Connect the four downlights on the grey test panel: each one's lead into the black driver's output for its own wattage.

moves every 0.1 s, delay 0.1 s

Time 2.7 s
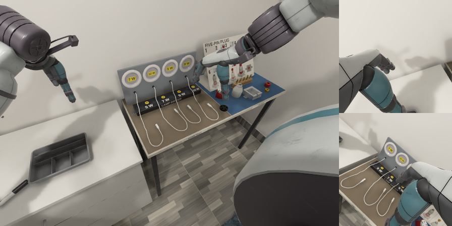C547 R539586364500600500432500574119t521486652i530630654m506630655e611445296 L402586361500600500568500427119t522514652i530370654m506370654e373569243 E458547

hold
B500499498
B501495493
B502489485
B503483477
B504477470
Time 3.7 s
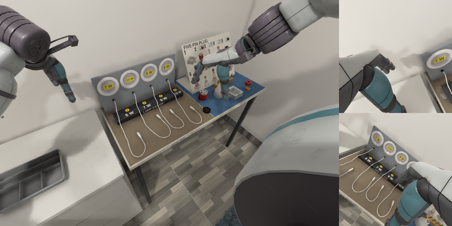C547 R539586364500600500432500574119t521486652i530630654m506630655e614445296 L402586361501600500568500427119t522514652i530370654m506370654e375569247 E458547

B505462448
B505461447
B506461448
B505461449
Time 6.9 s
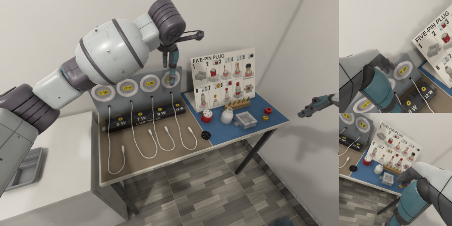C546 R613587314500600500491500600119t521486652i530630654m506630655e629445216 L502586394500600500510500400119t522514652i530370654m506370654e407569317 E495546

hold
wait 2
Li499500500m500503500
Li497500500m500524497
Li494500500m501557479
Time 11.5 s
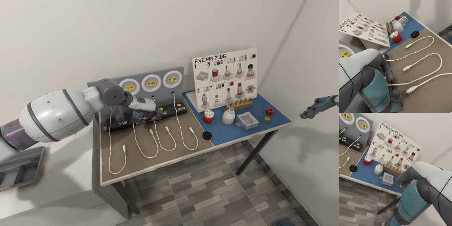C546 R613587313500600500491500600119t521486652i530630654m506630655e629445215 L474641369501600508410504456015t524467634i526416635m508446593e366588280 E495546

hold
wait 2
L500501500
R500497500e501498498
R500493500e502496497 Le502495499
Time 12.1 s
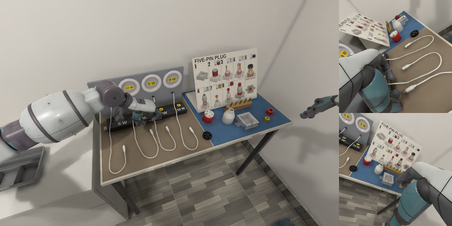C546 R613587313500600500491500600119t521486652i530630654m506630655e629445215 L474641369500600508410504456015t524467634i526416635m508446593e366588280 E495546

R500488500e504492496 L500501500e503492498
R500486500501500500500e505489497 Le504490497
R500483500e506486497 Le505487496
R500481500e507484497 Le506485496
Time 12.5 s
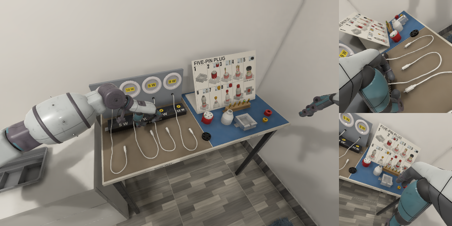C546 R613587316500600501491499600119t521486652i530630654m506630655e631447216 L474647372500600508410504456015t524467634i526416635m508446593e367590281 E495546

R500479500e508482497 Le507483495
R500478500e508481497 L500503499e508482494
R500477500e508481497 Le509481494
R500478500e509481497 Le509481494
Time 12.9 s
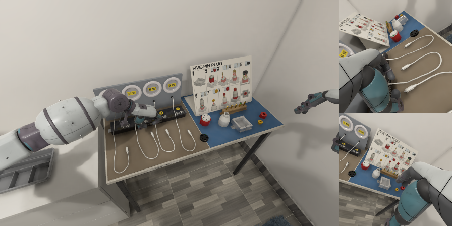C546 R612588321500600501491499600119t521486652i530630654m506630655e633450220 L473658377500600508410504456015t524467634i526416635m508446593e370593285 E495546

R500480499e510483497 L501501499e510481494
R500482500e509485498 Le510482494
R500484500e508487498 L500499500e509484495
R500488500e506490500 Le508487495
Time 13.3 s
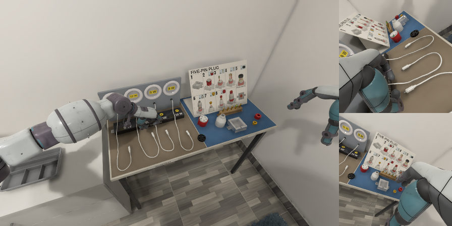C546 R612591329500600501491499600119t521486652i530630654m506630655e636454227 L473668385500600508410504456015t524467634i526416635m508446593e373596290 E495546

R500491500e505493500 L500498500e507490496
R500496500499500500500e505497500 L499498501e504493498
R500500500e504500501
Re501501501 L500500500
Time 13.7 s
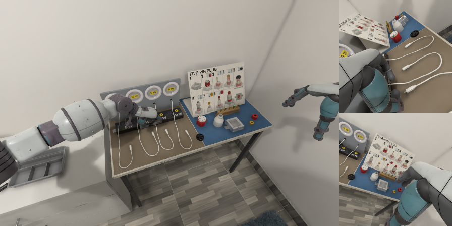C546 R611593333500600499491501600119t521486652i530630654m506630655e638456231 L472672389500600507410504456015t524467634i526416635m508446593e375597293 E495546

hold
hold
hold
hold
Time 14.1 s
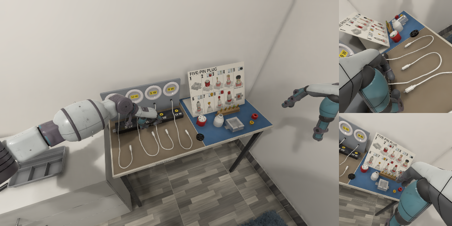C546 R611593332500600500491500600119t521486652i530630654m506630655e637456231 L473672389500600508410504456015t524467634i526416635m508446593e374597293 E495546

L499507493500501500500
L498516486500502501500
L498526481500502501500
L499527484501502500500
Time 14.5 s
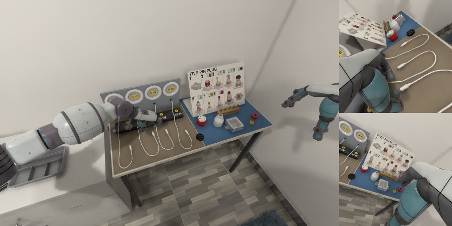C546 R611593332500600500491500600119t521486652i530630654m506630655e637456231 L472677384500600508410503458015t524467634i526416635m508446593e373599290 E495546

L502524490
L504516498
L504507502
hold
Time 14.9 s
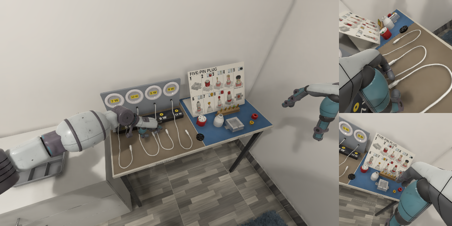C546 R611592332500600500491500600119t521486652i530630654m506630655e637456231 L473685382500600508409503459015t524467634i526416635m508446593e375603288 E495546

hold
hold
hold
hold
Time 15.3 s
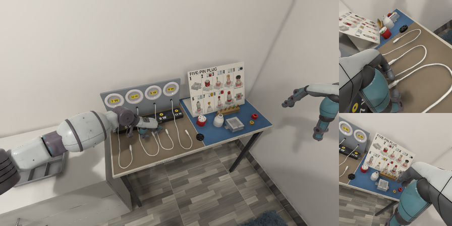C546 R611593332500600500491500600119t521486652i530630654m506630655e638456231 L473685382500600508409504459015t524467634i526416635m508446593e375603289 E495546

hold
L501501501
L501504502
L502505503
L502505503
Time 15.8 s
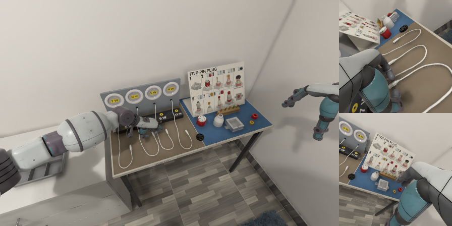C546 R611593332500600500491500600119t521486652i530630654m506630655e637456231 L473686382500600508409503459015t524467634i526416635m508446593e376604289 E495546

L502505503
L502505503
L502505503
L502505503
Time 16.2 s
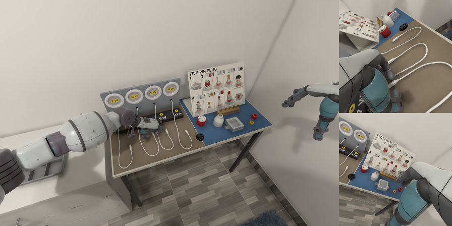C546 R611593332500600500491500600119t521486652i530630654m506630655e637456231 L474688383500600508409504459015t524467634i526417634m508446593e377605290 E495546

L499500499
Li499499502
Lt500501500
hold
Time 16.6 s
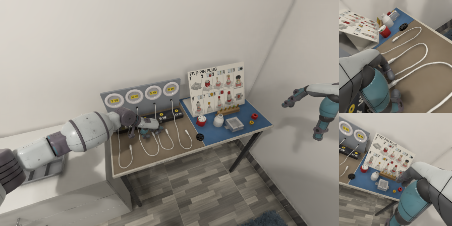C546 R611593332500600500491500600119t521486652i530630654m506630655e637456231 L474688383500600508409504459015t524467634i526417635m508446593e377605289 E495546

Li500499500
hold
L500501500t500496500i501504500
L500502500t500495500i501505500
L500503499i501505500
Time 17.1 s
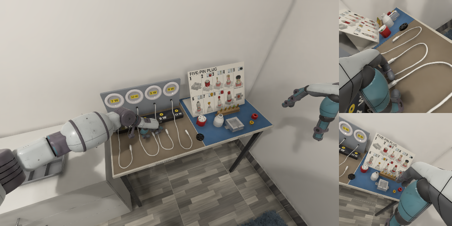C546 R611592332500600500491500600119t521486652i530630654m506630655e637456231 L474688384500600508409504459011t524465633i526419635m508446593e377605289 E495546

L499504499i500505500
Li500505500
Lt500499500
Lt500498500i501504500
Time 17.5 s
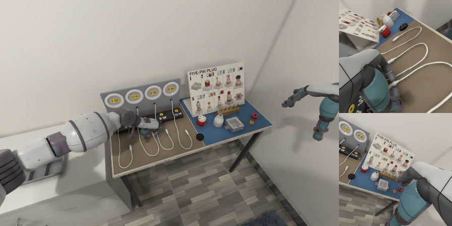C546 R611593333500600500491500600119t521486652i530630654m506630655e637456231 L474688384500600508409504458007t524462633i527424635m508446593e377605290 E495546

Lt500497500i500504501
Lt500496500i500504501
Lt500496500i500504501
Lt500496500i500504500
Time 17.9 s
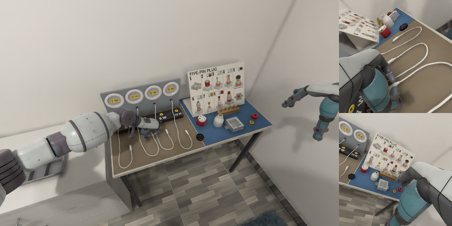C546 R611593333500600500491500600119t521486652i530630654m506630655e637456231 L474688384501600508409504458001t524458633i527428635m508446593e377605289 E495546

Lt500496500i500504500
Lt500499499i500501499m500500499
Lt501496498i501504498m500500497
Lt501493497i501507497m500501496
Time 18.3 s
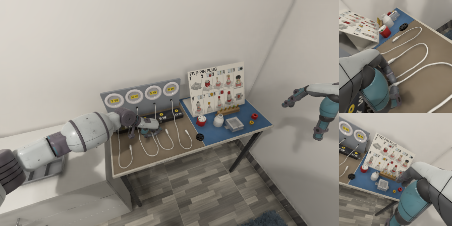C546 R611593332500600500491500600119t521486652i530630654m506630655e637456231 L474688383500600508409504458000t524457633i527429634m508446592e377605289 E495546

Lm500500496
Lm500500496
Lm500500496
Lm500500496
